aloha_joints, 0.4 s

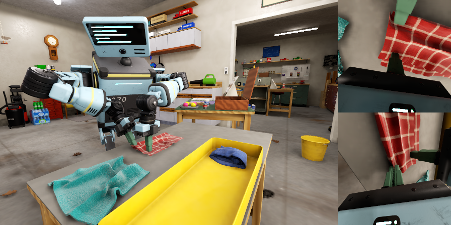R joints 125 34 -121 132 28 -67 8, 459 -95 18, 57 21 -79, 74 28 61, 2. L joints 124 -2 -108 70 96 -73 -88, 540 -54 14, 0 0 -100, -36 93 0, 0. Torso joints 296. Base. Camera 1165 -348 302, -83 54 -18, 55 84 -2
[2.159, -0.030, -1.888, 1.215, 1.678, -1.273, -1.541, 0.00, 2.190, 0.597, -2.116, 2.311, 0.495, -1.172, 0.135, 0.02, 0.296, 0.000, 0.000, 0.000]

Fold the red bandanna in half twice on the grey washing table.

[2.157, -0.028, -1.889, 1.210, 1.678, -1.272, -1.539, 0.00, 2.190, 0.597, -2.116, 2.311, 0.495, -1.172, 0.135, 0.00, 0.296, 0.000, 0.000, 0.000]
